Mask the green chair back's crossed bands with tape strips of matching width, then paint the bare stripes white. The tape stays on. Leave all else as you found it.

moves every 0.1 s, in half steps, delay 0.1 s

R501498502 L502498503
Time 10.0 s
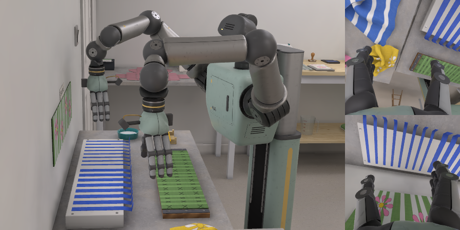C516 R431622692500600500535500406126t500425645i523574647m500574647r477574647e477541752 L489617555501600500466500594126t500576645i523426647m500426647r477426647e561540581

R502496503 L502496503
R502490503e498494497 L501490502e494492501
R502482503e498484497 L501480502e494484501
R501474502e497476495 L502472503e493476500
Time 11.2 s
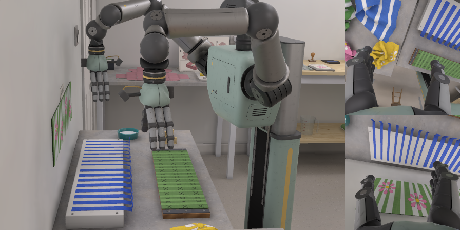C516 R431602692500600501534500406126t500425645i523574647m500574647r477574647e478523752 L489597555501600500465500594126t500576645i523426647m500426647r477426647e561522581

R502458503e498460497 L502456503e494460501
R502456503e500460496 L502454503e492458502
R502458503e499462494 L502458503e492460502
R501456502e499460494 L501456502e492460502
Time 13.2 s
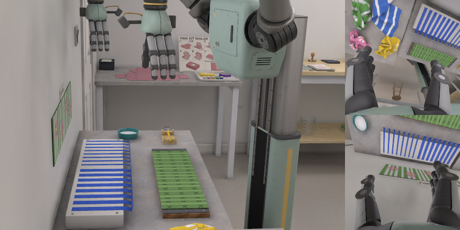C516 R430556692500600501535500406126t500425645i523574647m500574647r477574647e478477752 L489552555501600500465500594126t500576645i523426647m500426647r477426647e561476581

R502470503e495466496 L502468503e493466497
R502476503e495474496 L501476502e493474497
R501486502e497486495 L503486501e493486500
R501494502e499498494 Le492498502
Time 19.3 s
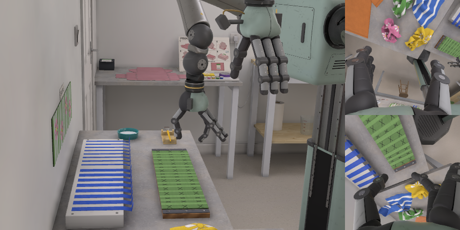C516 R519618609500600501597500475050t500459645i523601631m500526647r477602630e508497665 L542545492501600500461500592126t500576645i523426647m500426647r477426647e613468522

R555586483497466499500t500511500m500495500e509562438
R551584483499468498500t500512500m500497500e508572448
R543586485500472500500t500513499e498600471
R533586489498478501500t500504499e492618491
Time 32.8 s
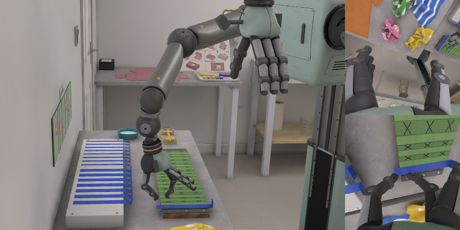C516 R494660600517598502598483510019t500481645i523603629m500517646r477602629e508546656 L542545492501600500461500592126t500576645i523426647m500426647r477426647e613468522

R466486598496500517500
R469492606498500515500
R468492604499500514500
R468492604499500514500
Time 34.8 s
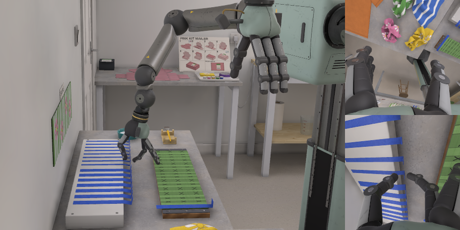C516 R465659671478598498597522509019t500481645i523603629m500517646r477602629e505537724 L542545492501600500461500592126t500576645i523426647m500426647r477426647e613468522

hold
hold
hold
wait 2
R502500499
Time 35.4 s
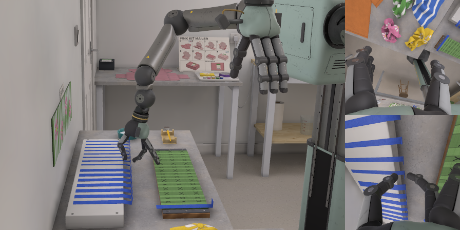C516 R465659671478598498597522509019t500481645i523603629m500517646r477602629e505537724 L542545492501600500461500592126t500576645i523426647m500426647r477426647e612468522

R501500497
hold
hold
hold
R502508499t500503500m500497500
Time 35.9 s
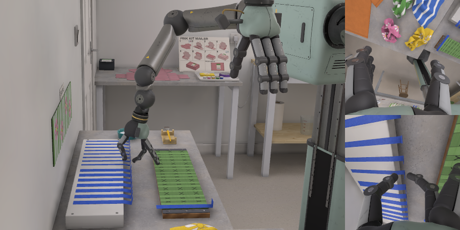C516 R465659671478598498597522509019t500481645i523603629m500517646r477602629e505537723 L542545492501600500460500592126t500576645i523426647m500426647r477426647e612468522

R502516499501500502500t500505500m500496500
R502512499t500505500m500496500
Rt500505500m500496500
Rt500505500m500496500
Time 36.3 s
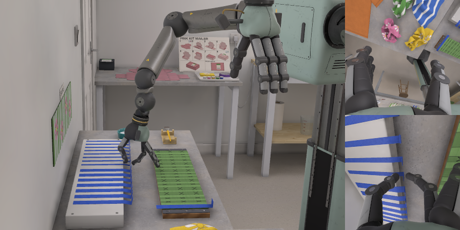C516 R465661671478597498597522509012t500485645i523603629m500514646r477602629e505539722 L542545492501600500461500592126t500576645i523426647m500426647r477426647e612468522

Rt500505500m500496500
Rt500505500m500496500
Rt500505500m500496500
Rt500501500m500499500
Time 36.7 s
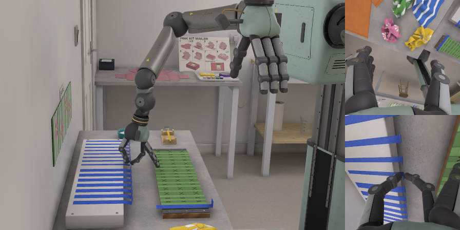C516 R465661671478597498597522509003t500490645i523603629m500510646r477602629e505539722 L542545492501600500461500592126t500576645i523426647m500426647r477426647e612468522

Rt500503498i500499501m500494497r500498501
Rt500506496i500496504m500488494r500494505
R498496501t500510494i500494506m500482491r500494505
R491482501i500493506m500484492r500494505
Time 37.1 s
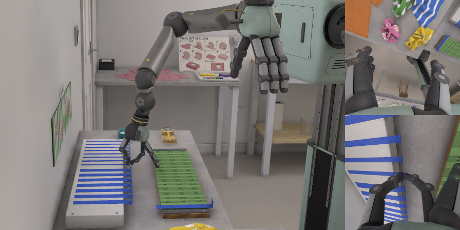C516 R465661671478597498597522509000t500493644i523602630m500508646r477600631e505539722 L542545492501600500461500592126t500576645i523426647m500426647r477426647e612468522

R478466499500500500500t500509496i500493506m500484492r500494505
R466450498i500493505r500493505
R458440497i500494504r500493504
R446430496i500495503r500493504
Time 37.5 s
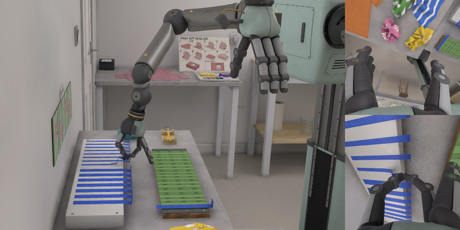C516 R460655670478598498597522509000t500494643i523593637m500507645r477593637e505536722 L542545492501600500460500592126t500576645i523426647m500426647r477426647e612468522

R439426496i500495503r500493504
R446426496i500495503r500493504
R456426497i500495503r500493504
R477430498e496464493
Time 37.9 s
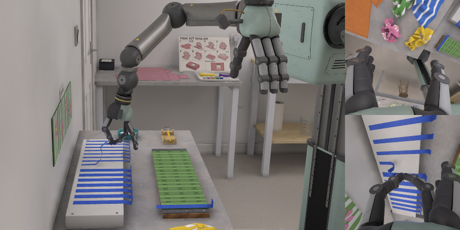C516 R448640669478598498597522509000t500494643i523587641m500507645r477584642e503529720 L542545492501600500461500592126t500576645i523426647m500426647r477426647e613468522

R497432499e501462502
R508432502
R518438503
R533452496
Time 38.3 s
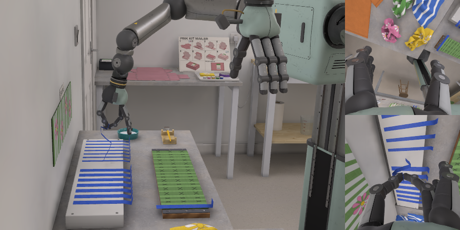C516 R445625669478597498597522509000t500494643i523583643m500507645r477579645e504521722 L542545492501600500461500592126t500576645i523426647m500426647r477426647e613468522

R547470485
R555488456
R557494425501500497500
R561498408e478494438
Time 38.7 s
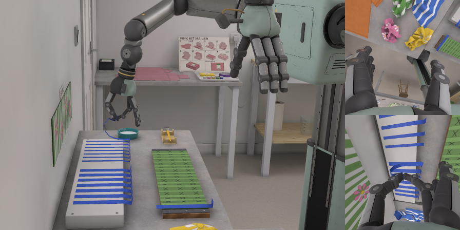C516 R454618664478597498597523509000t500494643i523583643m500507645r477579645e505518724 L542545493501600500460500592126t500576645i523426647m500426647r477426647e612468522

R561498404501500497500e479496431
R559498409501500497500e481498427
R560498411e483500423
R560496411499500498500
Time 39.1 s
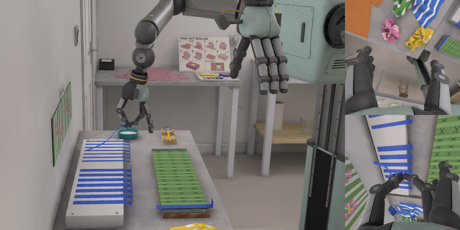C516 R466618644480598499597520509000t500494643i523583643m500507645r477579645e501517710 L542545492501600500461500592126t500576645i523426647m500426647r477426647e612468522

R562498410500500496500
R561498408
R558498410499500498500
R560504411499498498500e504506411
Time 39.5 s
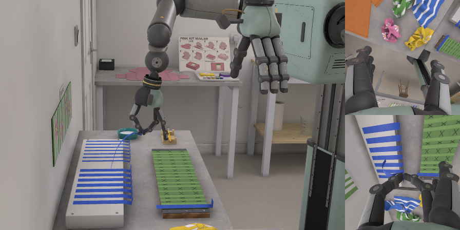C516 R479617624481598498598519509000t500494643i523583643m500507645r477579645e499518693 L542545492501600500461500592126t500576645i523426647m500426647r477426647e613467521

R559516421500500496500e508514413
R555546448499500498500e507534435
R551574480e504550460
R567574501499500498500e504546476
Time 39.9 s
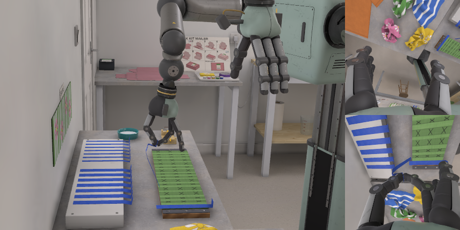C516 R492622607483599498598517509000t500494643i523583643m500507645r477579645e500522676 L543545492501600500461500592126t500576645i523426647m500426647r477426647e613467521

R585556511500500496500
R596538514500500496500
R603538514500500493500
R595546510501500490500
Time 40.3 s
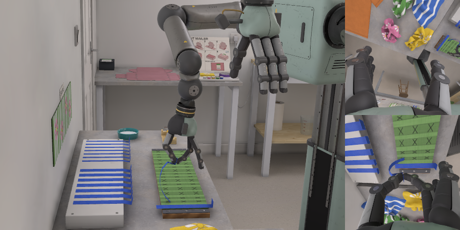C516 R509636608485599498598515509000t500494643i523583643m500507645r477579645e501530671 L542545492501600500461500592126t500576645i523426647m500426647r477426647e613467522

R586560510500500488500
R569574509501500490500
R555582509501500490500
R540576508501500490500
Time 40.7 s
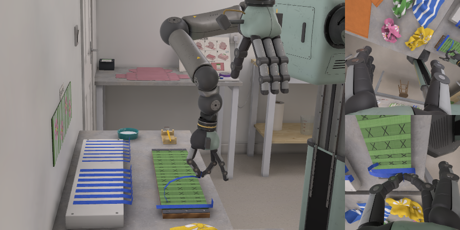C516 R528649609492600499599508509000t500494643i523583643m500507645r477579645e503542668 L543545492501600500460500592126t500576645i523426647m500426647r477426647e613468522

R528566504500500493500e514542492
R515550502499498494500e510528494
R508536502499500494500
R502520503
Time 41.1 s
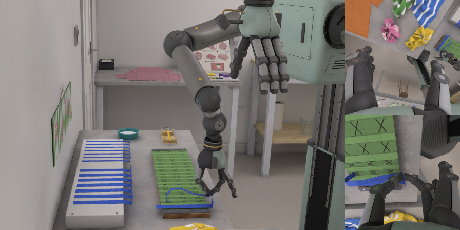C516 R535664610499600500599501510000t500494643i523583643m500507645r477579645e506552666 L542545492501600500461500592126t500576645i523426647m500426647r477426647e612468522

hold
hold
R502498503
hold
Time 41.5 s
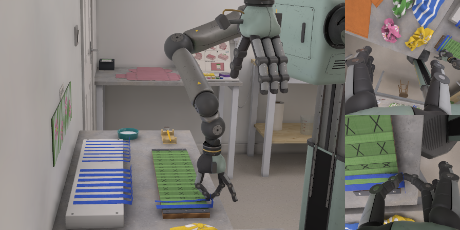C516 R535666610500600500600500509000t500494643i523583643m500507645r477579645e507553666 L542545492501600500460500592126t500576645i523426647m500426647r477426647e612468522

hold
hold
R501500502t500504498m500491496
Rt500501500m500499500
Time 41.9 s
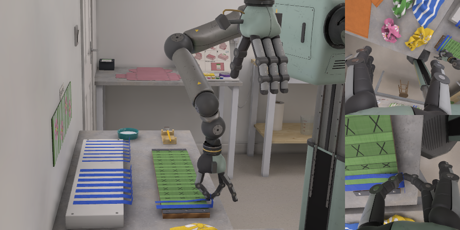C516 R535666610500600500600500509000t500494643i523583643m500507645r477579645e507553666 L542545492501600500461500592126t500576645i523426647m500426647r477426647e612468522

R504500502t500499500m500501500
R502500503
R501500502t500499499m500501499
R498502501t500499500
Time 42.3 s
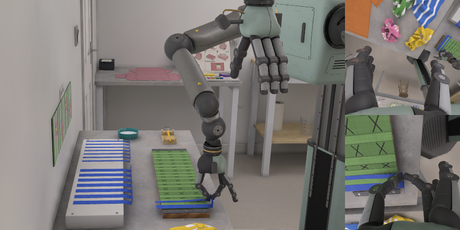C516 R535667610500600500600500509000t500492644i523583643m500509646r477579645e507554666 L542545492501600500461500592126t500576645i523426647m500426647r477426647e612468522

R499504503t500494500i500501499m500505500r500502499
R499504503t500490501i500510494m500508501r500512493
R498502504i500512492m500507501r500517490
R498498504t500490502i500511492m500503501r500516489
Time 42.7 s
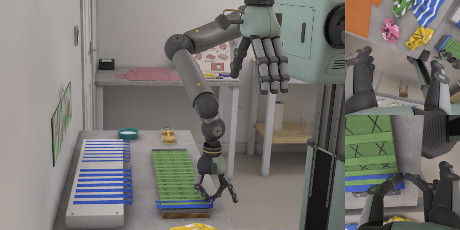C516 R535668610500600500600500509006t500490643i523586642m500513646r477582643e507554666 L542545492501600500461500592126t500576645i523426647m500426647r477426647e612468522

R499480503501500494500t500491502r500511492
R497462502502500487500t500492502i500506495m500501500r500504496
R485460502502498480500t500498501r500504497
R472466501502498473500t500501500r500505496
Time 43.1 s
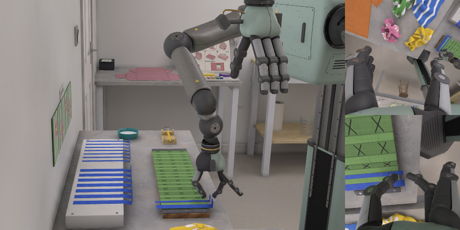C516 R534664610504600500599496509019t500480645i523592638m500517646r477598633e506552668 L542545492501600500461500592126t500576645i523426647m500426647r477426647e612468522

R461488498501500471500i500505496
R458512497501500476500
R464530499501500486500i500505496r500501499
R466536498
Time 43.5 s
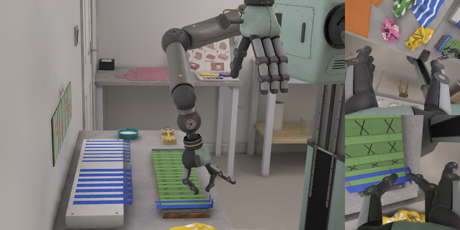C516 R527661610524597502597476510020t500480645i523595636m500517646r477601630e505550671 L542545492501600500461500592126t500576645i523426647m500426647r477426647e612468522

R447524495500500500500
R423508493i500504497
R412500495i500504496
R414496494t500498501i500504496
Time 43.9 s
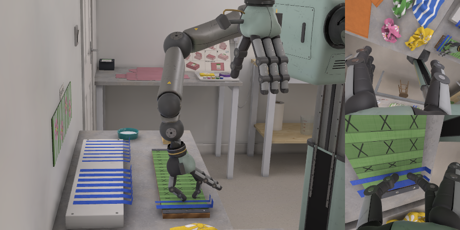C516 R515666608526596502596474510017t500483644i523598633m500518646r477601630e506552666 L543545492500600500460500592126t500576645i523426647m500426647r477426647e613468522

R417480495500500507500t500497501
R425464499498500515500r500502498
R439458531498500520500t500499500e478458533
R448462565498500523500e468456569
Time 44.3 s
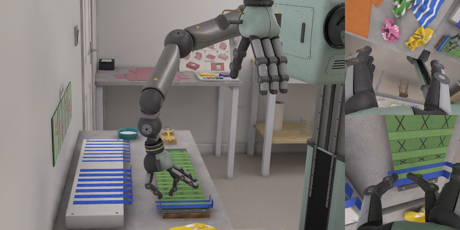C516 R497663607521598502597479510019t500481645i523602629m500518646r477601630e507549662 L542545492501600500461500592126t500576645i523426647m500426647r477426647e613468522

R458474589498500520500e471466586
R466486601499500517500e478472591
R468492604498502515500
R469492602498502515500
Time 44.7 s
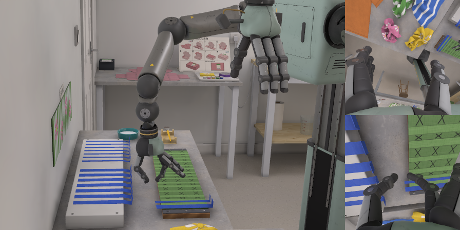C516 R486657624506600501599494510019t500481645i523602629m500518646r477601631e500540681 L542545492501600500461500592126t500576645i523426647m500426647r477426647e613467522

R469490602499500514500
R468490604499500514500
R470492603499500514500
R470492603499500514500e519500596
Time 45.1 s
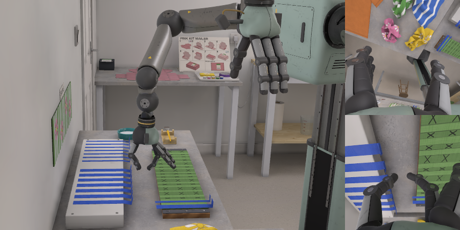C516 R478655646495600500599505509019t500481645i523602629m500518646r477601631e500536702 L542545492501600500460500592126t500576645i523426647m500426647r477426647e613468522

R468492604498500515500e525498597
R469494602498500515500
R468498593499500514500
R469506583501500513500
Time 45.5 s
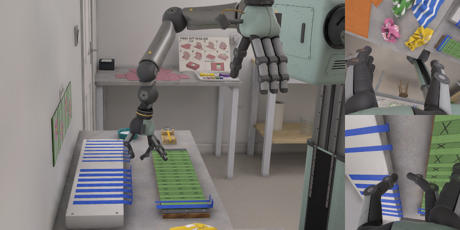C516 R471654668484599498598516510019t500481645i523602629m500518646r477601631e505534723 L542545492501600500460500592126t500576645i523426647m500426647r477426647e612468522

R472520550501500509500
R479528520
R489518502
hold
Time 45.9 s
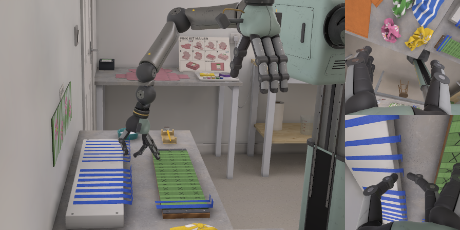C516 R464658680478598499597522510019t500481645i523602629m500518646r477601631e508536729 L542545493501600500460500592126t500576645i523426647m500426647r477426647e612468522

R503498501
hold
hold
hold
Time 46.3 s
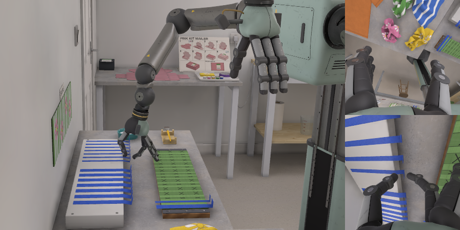C516 R464659680478598499597522510019t500481645i523602629m500518646r477601631e508536729 L542545492501600500461500592126t500576645i523426647m500426647r477426647e612468522

hold
hold
hold
R500508500t500503500m500497500r500502498
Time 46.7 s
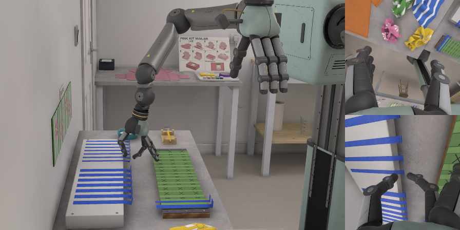C516 R464659680478598499597522510019t500481645i523602629m500518646r477601631e508536729 L542545492501600500461500592126t500576645i523426647m500426647r477426647e612468522

R498518501t500505500m500496500
hold
Rt500504500m500496500r500502498
Rt500504500m500496500
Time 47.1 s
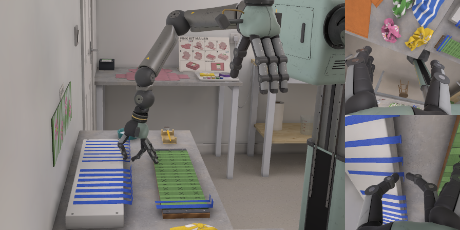C516 R464661680478598499597522510013t500484645i523602629m500514646r477601631e507538728 L542545492501600500461500592126t500576645i523426647m500426647r477426647e612468522

Rt500504500m500496500
R501500502t500504500m500496500
Rt500504500m500496500
Rt500504500m500501500
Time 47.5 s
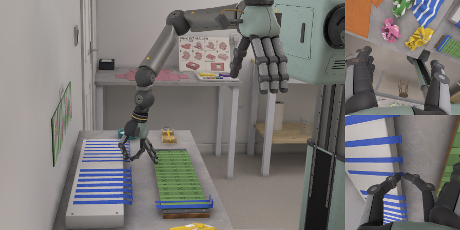C516 R464661680478598499597522510005t500488645i523602629m500511646r477600632e507538728 L542545492501600500461500592126t500576645i523426647m500426647r477426647e612468522

Rt500504500m500501500
Rt500501500m500497499
R500494500t500503498i500498502m500490496r500501499
R492482498t500507496i500495504m500483493r500498502e504502507
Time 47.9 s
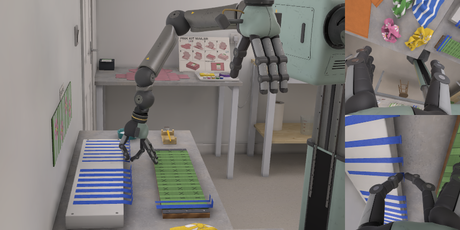C516 R463662680478598499597522510001t500492645i523602629m500511647r477600632e507538728 L542545492501600500460500592126t500576645i523426647m500426647r477426647e612468522

R480464498t500510495i500494505m500481491r500495504
R466450498i500494505r500493505
R447436495i500494505r500493505
R443432495i500493505r500493505
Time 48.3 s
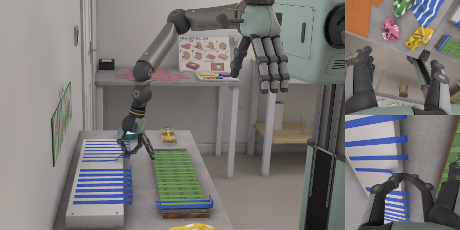C516 R459655680478597499597522509000t500494643i523597634m500507645r477595636e508536729 L543545492501600500461500592126t500576645i523426647m500426647r477426647e612468522

R437424494i500493504r500493504
R447426495i500493504r500494504
R460426496i500493504
R481428500i500493504r500496502
